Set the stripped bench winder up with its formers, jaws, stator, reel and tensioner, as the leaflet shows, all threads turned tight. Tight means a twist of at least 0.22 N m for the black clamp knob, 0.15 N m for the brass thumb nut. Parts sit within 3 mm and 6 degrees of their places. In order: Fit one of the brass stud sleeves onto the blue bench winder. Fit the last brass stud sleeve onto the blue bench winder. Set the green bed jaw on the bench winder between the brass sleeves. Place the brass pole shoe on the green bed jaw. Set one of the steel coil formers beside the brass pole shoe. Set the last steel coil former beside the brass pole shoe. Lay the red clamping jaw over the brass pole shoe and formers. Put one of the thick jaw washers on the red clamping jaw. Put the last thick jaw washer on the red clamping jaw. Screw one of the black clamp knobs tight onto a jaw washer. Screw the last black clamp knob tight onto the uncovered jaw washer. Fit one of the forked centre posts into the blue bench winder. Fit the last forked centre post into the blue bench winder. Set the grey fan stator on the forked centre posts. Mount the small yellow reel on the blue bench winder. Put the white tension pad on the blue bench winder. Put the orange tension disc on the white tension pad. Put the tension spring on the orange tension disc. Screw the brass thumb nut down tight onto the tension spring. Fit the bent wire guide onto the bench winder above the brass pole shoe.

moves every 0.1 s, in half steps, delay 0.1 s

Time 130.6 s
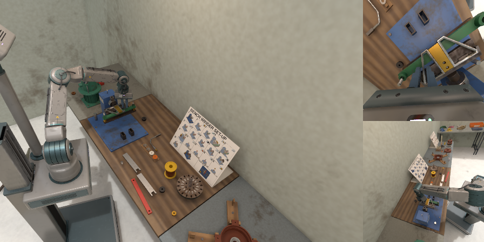C543 R426760556501600500401501490014e355679509

R503450486
R510460470500498500500
R521480439500496500500
R529498411500494500500e503466475
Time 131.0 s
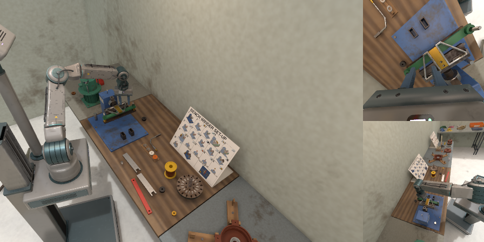C543 R428751552501600500401501489040e354674506

R534512391499492501500e508466474
R537518382499490501500e517466474
R538524381500490500500e522466474
R538526381500490500500e531468477
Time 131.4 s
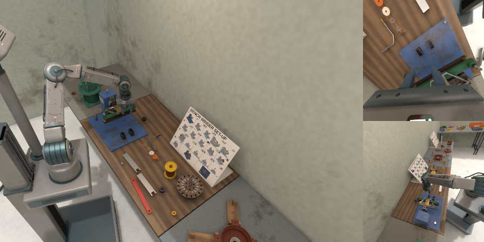C543 R435753529500600500402500482040e356667500

R538528381500488500500e538472478
R538530381499488499500
R537532382499488499500
R537532382499488501500
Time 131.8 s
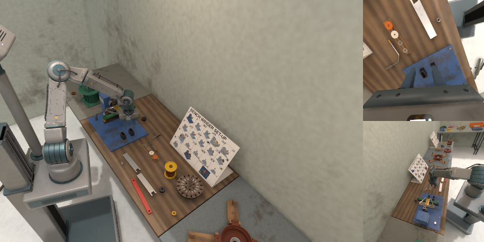C543 R443760503500600501403501474040e364660495

R537532382499488501500
R537532382499488499500e572490481
R535532384499488499500e576494479
R535534384500488500500e586498475
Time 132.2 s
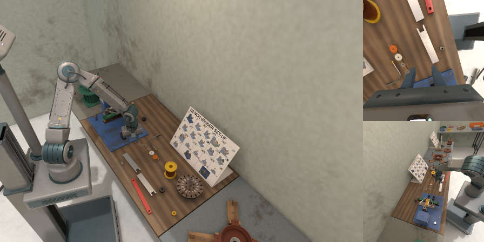C543 R451767478500600500406500466040e379656491

R535534381500488500500
R534532379500488500500
R533532381500488500500
R531532382499490499500e593514457
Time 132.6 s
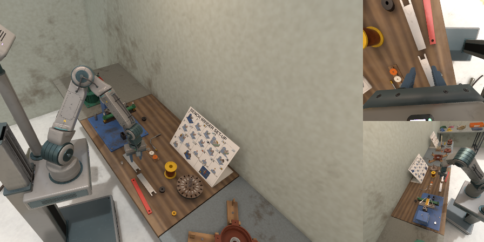C543 R459774453500600501410500457040e399656484

R530532381499490499500e591520455
R528532382500490500500
R526532394500492500500
R522532409500494500500
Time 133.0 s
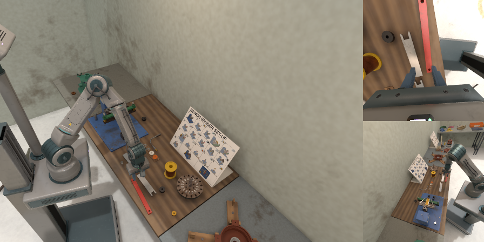C543 R465781428500600501413500451040e419660473

R513534440
R507534467497498500500
R501522487
hold
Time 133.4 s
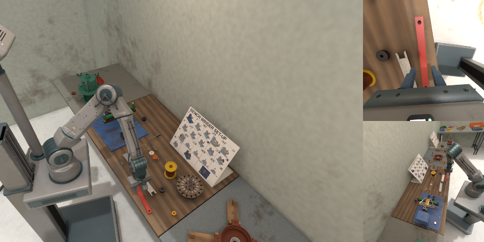C543 R468788417500600500414500449040e431665464

hold
hold
R501514501
R500530503
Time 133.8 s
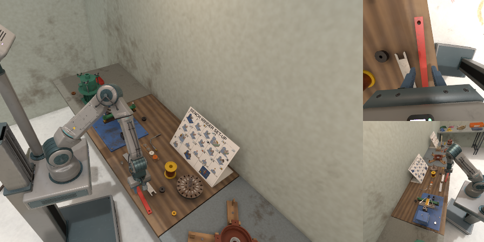C543 R468789417500600499414500449040e432665464

R500538503e523524497
R500540503e524524495
R499534501501500499500e523522494
R500526500e517516494
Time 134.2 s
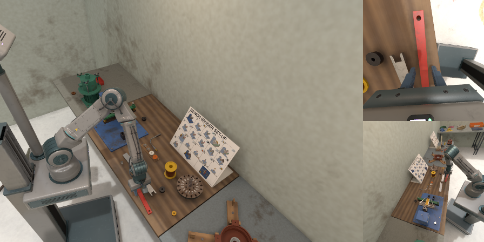C543 R468797417500600499414500449040e436669464

R500516500
hold
hold
R500500500500500500460
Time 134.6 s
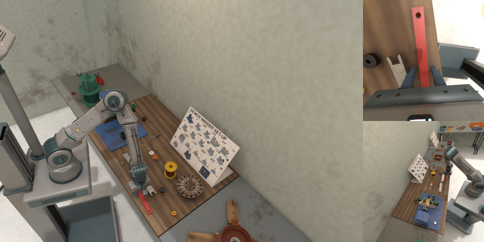C543 R468800417500600500414500449040e439672463

hold
hold
R500500500
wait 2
R499478501500496500500
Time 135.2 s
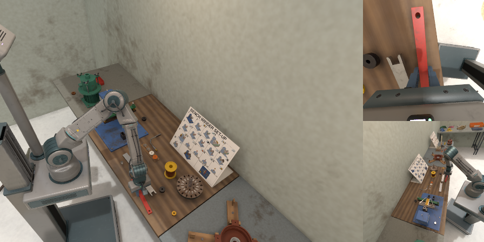C543 R468800417500600500414500449022e439672463

R496458507500490500500
R489446528500480500500
R478446554500470500500
R468444581500458500500
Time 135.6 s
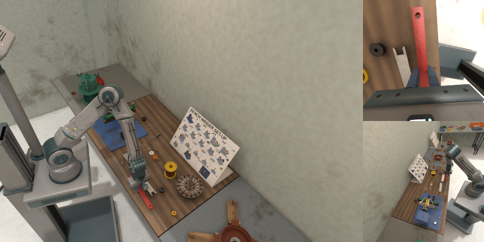C543 R466792421500600500420500440022e433666464

R462442599500446500500e401444535
R459442608500436500500e394446531
R457444609500432500500
R457446609500430500500
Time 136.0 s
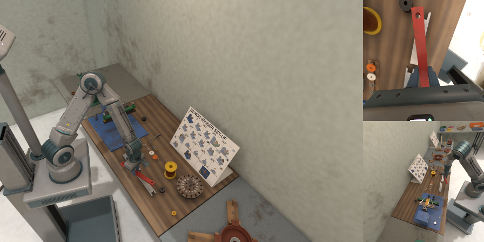C543 R458780443500600500452500413022e413655471

R456448611500428500500
R456452614500426500500
R456454614500428500500e423474487
R456458614500430500500e435482489
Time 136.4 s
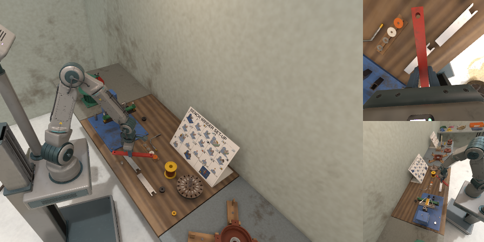C543 R447769469500600500510500401022e389644469

R455460615501434501500e448486491
R455462615501440501500e456490493
R455460615501446499500
R453460614501462499500
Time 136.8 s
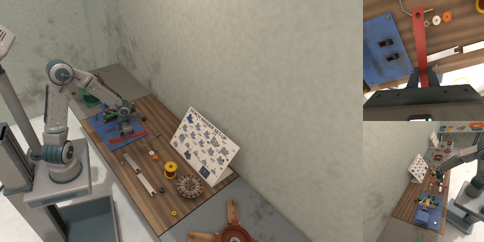C543 R439762491500600500549500413022e380642468

R453458614500476500500
R453458614
R453458614e466514531
R453460614503500500500e466518537
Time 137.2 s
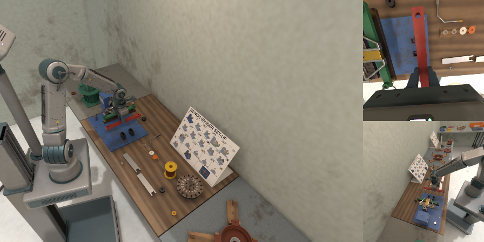C543 R428753515500600499562499421022e373643470

R456462611
R461468597
R468478578
R478496551
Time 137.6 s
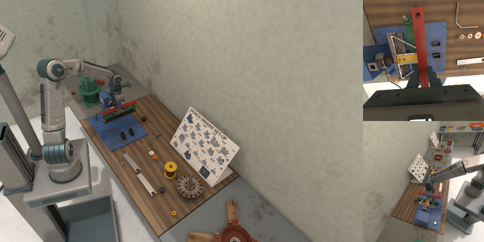C543 R419746537500600500562500421022e367647478

R488512527
R496512510
hold
R501496499
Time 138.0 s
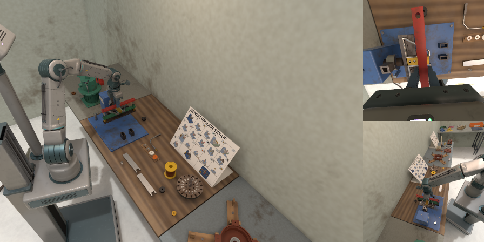C543 R417748543500600500562500422022e366650482

hold
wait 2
R500502497
R500508497
R499510499
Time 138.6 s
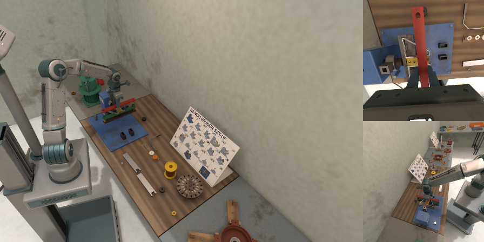C543 R417749543500600500562500422022e366650482

R500508500
R500506500
R501506499
hold
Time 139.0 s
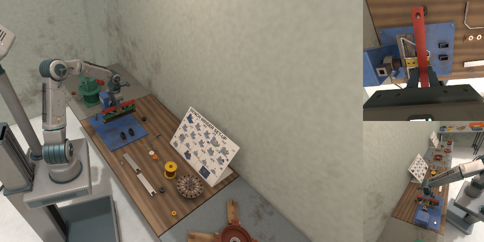C543 R417751543500600500562500422022e366650483

R500500500
hold
hold
R499508499
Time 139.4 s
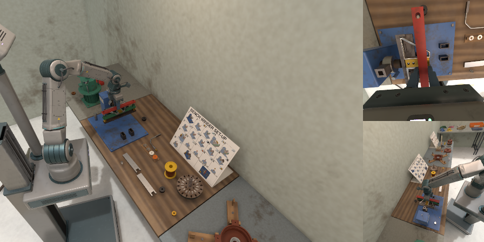C543 R417752543500600500562500421022e366651484

R499520499
R501524499
R501520499
R500512497
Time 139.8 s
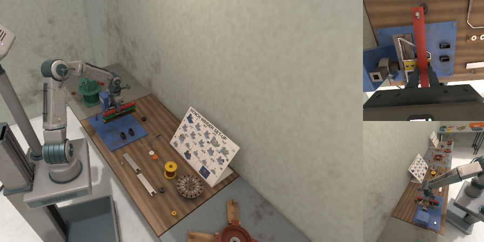C543 R417756543500600500562500421022e367652486

hold
hold
R500502500500500500510
hold
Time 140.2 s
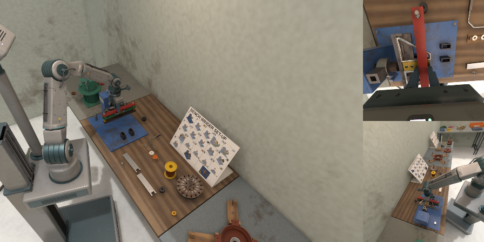C543 R417757543500600500562500422024e367652486

hold
hold
R500494500
R500476500500496500500e491494492
R501456499500492500505
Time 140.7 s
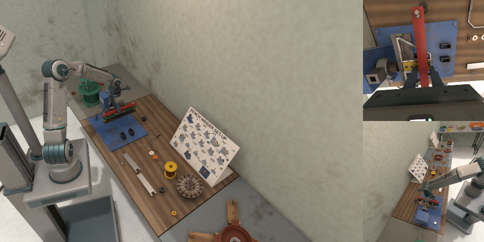C543 R417757543500600500562500422032e367652486

R506452491500486500500
R517462483499480499500
R538484467500470500500
R557504450500460500500
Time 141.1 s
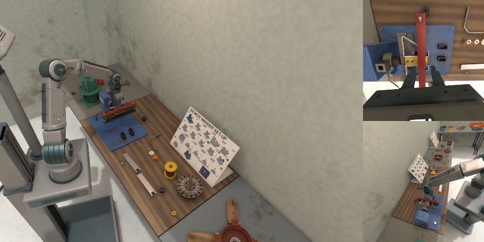C543 R418748541500600500569500428037e367649482

R576522434500446500500
R581536428500434500500
R580546430500428500500
R578554434500426500500e559512502
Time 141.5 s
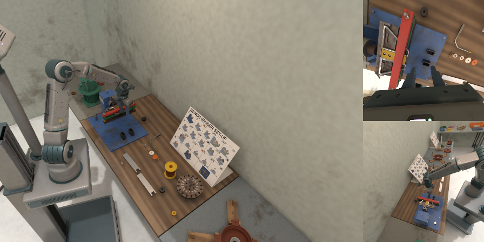C543 R433752528500600500591500459037e378647478

R576562440500424500500
R574568444499424499500
R576572445499426499500
R576572445500432500500
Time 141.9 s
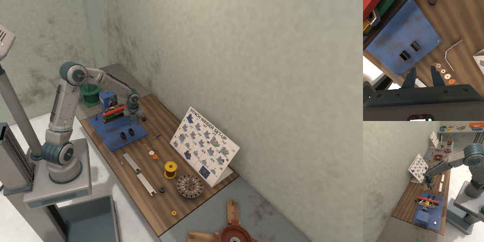C543 R449765515500600500599500513037e392651479

R569568453500442500500
R555564461501452499500
R532554476501466499500
R515544490500480500500
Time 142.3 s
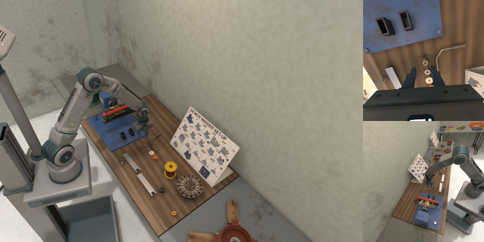C543 R465782505500600500583500557037e412659479

R504524499500490500500
R500508500e499504507
hold
hold
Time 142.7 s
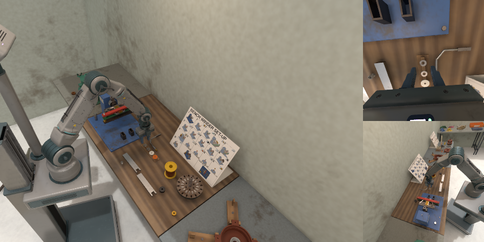C543 R466786504500600500579500562037e414661480

R500514500
R500530500
R499540501
R499540501
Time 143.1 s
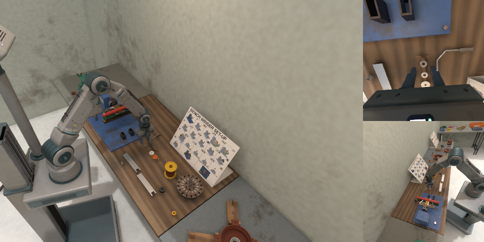C543 R465789504500600500579500562037e415663481

R497532500
R499526499
R500516500
hold
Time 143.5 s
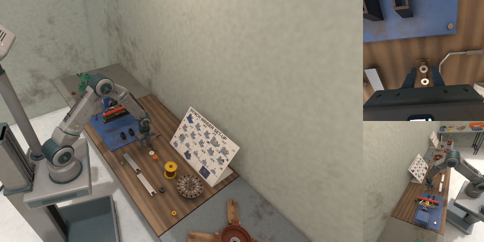C543 R465797504500600500579500562037e418667483

hold
R500500500500500500463
hold
hold
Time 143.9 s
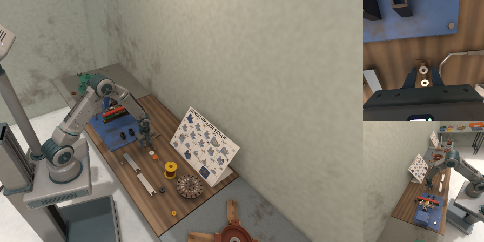C543 R465797504500600500579500562022e418667484

hold
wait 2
R500474500500504500500
R499448501500510500500
R490424518500524500500
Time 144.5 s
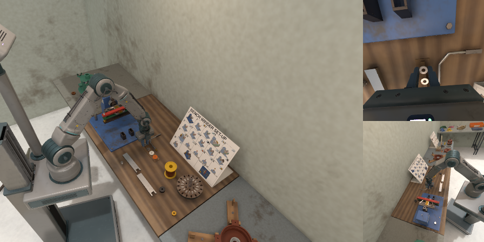C543 R465794505500600500580500560022e418666483

R481416540500538500500
R472410563500550500500e424470518
R467410574500560500500
R464412580500568500500
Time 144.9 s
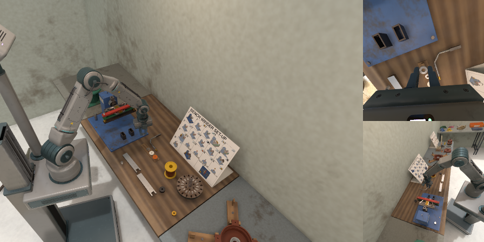C543 R461776514500600500594500533022e405658483

R466414578499572501500
R467412580499574501500
R468414581500576500500
R466418584500574500500
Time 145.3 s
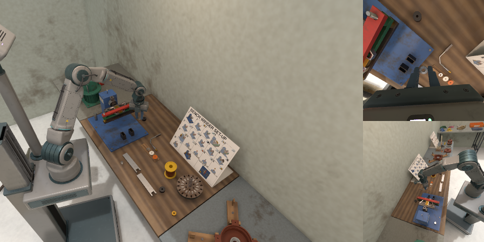C543 R453757531500600500598500481022e391656487

R463424587500570500500e458514529
R461440588500564500500e465524536
R463460587500554500500e474530538
R467492577501544501500e482534538
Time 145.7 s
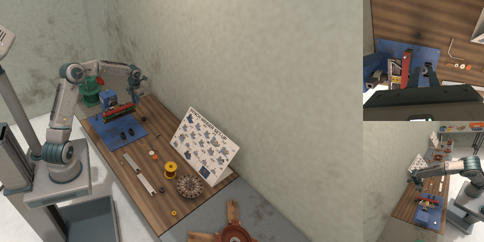C543 R444741552500600499575499433022e381660495

R468520564501534501500
R479538538500520500500
R492542517501508499500
R500528503
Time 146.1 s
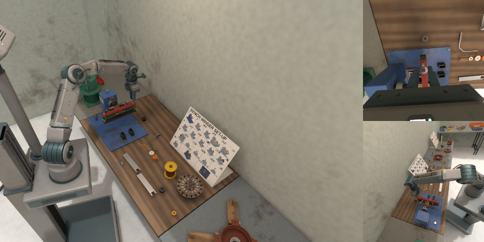C543 R439746561500600499563499422022e379666500

hold
R501500499500500500500
hold
hold
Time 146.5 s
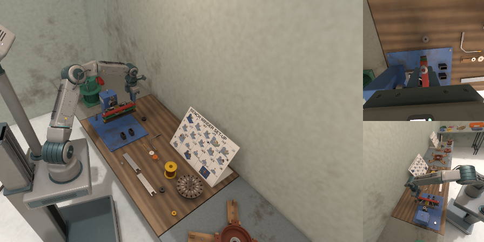C543 R440749561500600500562500422022e379667501

R499504499
R499510499
R500510500
R500508500
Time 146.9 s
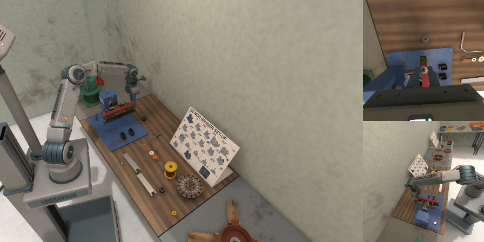C543 R439750561500600500562500422022e379667501

R500510500
R499512499
R501508499
hold
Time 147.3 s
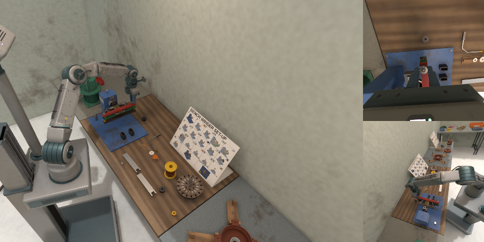C543 R439752561500600500562500422022e380667502

hold
R500508500
R500518500
hold
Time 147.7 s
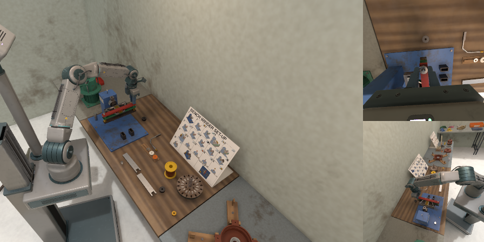C543 R439753561500600500562500422022e380668502

hold
hold
R500500500500500500510
hold
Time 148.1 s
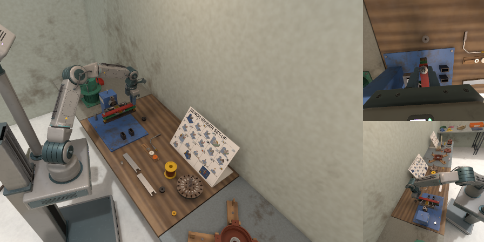C543 R439755561500600500562500422027e380668502

hold
hold
R501488499
R501466499
R501450496500498500505
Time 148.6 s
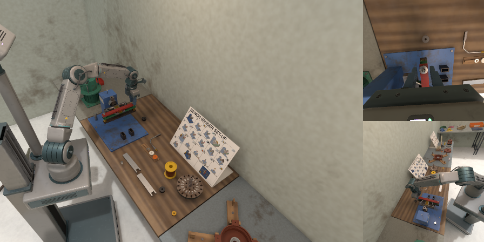C543 R440754561500600500562500422032e380668502

R503448491500494500500
R508464477500488500500
R518490453500480500500e504476476
R527512429501466501500e510472470
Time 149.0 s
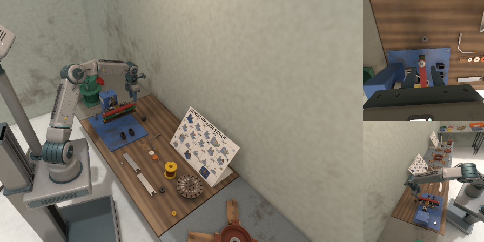C543 R440745559501600500566500425037e380664498

R537530410500452500500
R541540401500442500500
R543544396499434501500
R543542396500430500500
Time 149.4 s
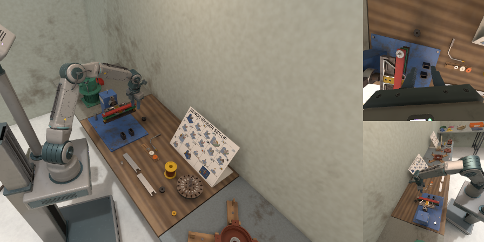C543 R448750541500600500586500450037e384657491

R544540395500428500500
R546542399499426499500e545488466
R548552405499428499500e549498475
R547564415500430500500e559508480
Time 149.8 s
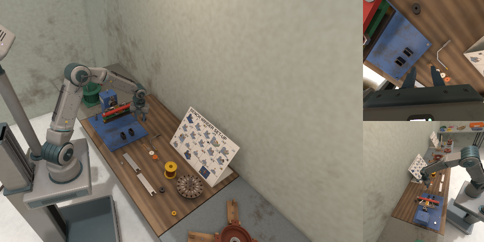C543 R459761517500600500600500507037e397653480

R549576422500434500500
R544578432500442500500
R539574443500452500500
R526564459500464500500
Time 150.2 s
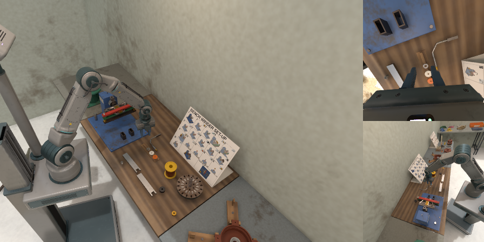C543 R469776501500600500587500550037e412658477

R515552476500478500500
R507536490501490499500
hold
hold
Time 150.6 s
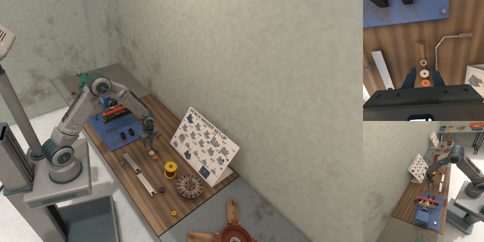C543 R472786496500600500579500562037e417661477

R500498500499500499500
hold
hold
R500514500
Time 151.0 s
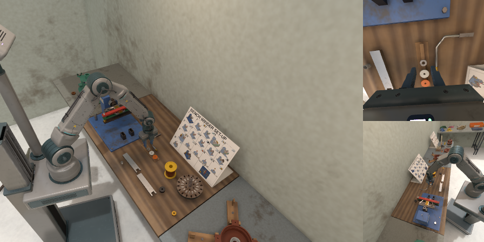C543 R472786496500600500579500562037e417661477

R499530501
R499540501
R499540501
R500534500e513522513
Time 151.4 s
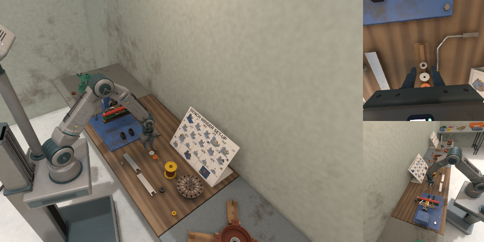C543 R472792496500600500579500562037e420664479

R499526499e510518510
R500514500e507510504
R499506499e504504501
Re501502501
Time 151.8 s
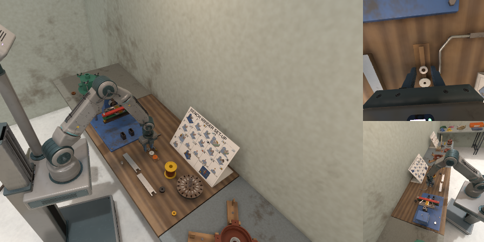C543 R471797497500600500579500562037e422668480

R500500500
hold
R501500499500500500463
hold
